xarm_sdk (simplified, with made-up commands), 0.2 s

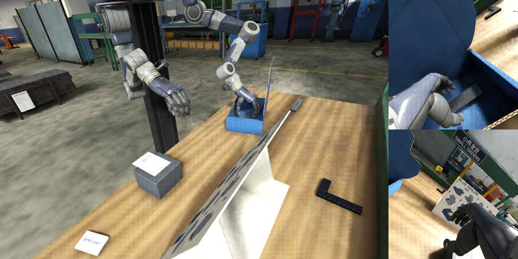R 481 -203 203, 25 6 -97, 93 25 26, 45, tips 15 17 124, 21 77 125, 4 77 125, -12 77 121, -28 80 109. L 466 192 40, 0 0 -100, -87 -50 0, 59, tips 15 -10 124, 21 -83 126, 4 -84 125, -13 -84 122, -27 -86 109. Base. Camera 1028 -530 521, -70 49 -53, 61 79 -8
right.set_servo_cartesian([481.1, -203.2, 203.0, 164.9, 0.2, 105.2])
right.set_gripper_position(401)
right.move_thumb(15.1, 16.5, 124.2)
right.move_index(21.2, 76.5, 125.4)
right.move_middle(3.7, 77.1, 125.1)
right.move_ring(-12.1, 76.9, 121.4)
right.move_little(-27.6, 79.8, 108.8)
left.set_servo_cartesian([466.4, 192.1, 39.7, -179.8, 0.0, -60.2])
left.set_gripper_position(521)
left.move_thumb(14.6, -9.7, 124.3)
left.move_index(20.9, -83.5, 125.5)
left.move_middle(3.7, -83.6, 125.2)
left.move_ring(-13.0, -84.3, 121.6)
left.move_little(-27.3, -86.2, 109.3)
base.move(0.0, 0.0, 0.0)

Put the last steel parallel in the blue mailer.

right.set_servo_cartesian([480.6, -203.3, 203.3, 164.9, 0.2, 105.2])
right.move_thumb(14.8, 16.2, 124.0)
right.move_index(21.0, 76.6, 125.4)
right.move_middle(3.8, 77.2, 125.1)
right.move_ring(-12.0, 76.9, 121.4)
left.set_servo_cartesian([458.3, 197.5, 83.1, -180.3, -0.4, -60.2])
left.set_gripper_position(522)
left.move_thumb(14.7, -9.4, 124.2)
left.move_index(20.5, -83.4, 125.4)
left.move_middle(3.8, -83.1, 125.7)
left.move_ring(-12.9, -84.5, 121.6)
left.move_little(-27.4, -86.5, 108.8)
